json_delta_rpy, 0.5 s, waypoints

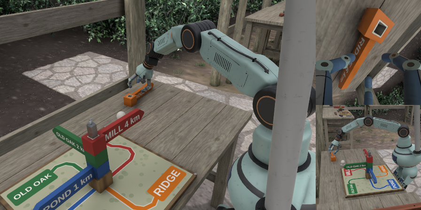R 716 -246 819, 46 5 -88, 88 9 47, 64, tips 0 -40 147, 35 20 146, -35 20 146. Base. Camera -99 651 1434, 51 -68 -52, -80 -60 1

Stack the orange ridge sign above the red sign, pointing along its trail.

{"arm": {"position": {"x": -4.0, "y": -2.5, "z": -39.8}, "rotation": {"roll": -0.1, "pitch": -0.2, "yaw": -0.1}, "thumb": {"thumb_x": 0.0, "thumb_y": -0.2, "thumb_z": 0.0}, "index": {"index_x": 0.3, "index_y": -0.1, "index_z": 0.3}, "middle": {"middle_x": -0.2, "middle_y": 0.1, "middle_z": 0.0}}}
